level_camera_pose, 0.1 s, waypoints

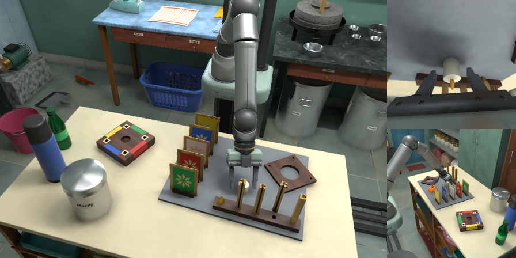R 174 838 639, 1 86 -51, 100 0 1, 64. Camera 884, 1 67 74, 100 -1 0
R544709410501586449600500501064

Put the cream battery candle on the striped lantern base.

R544711410
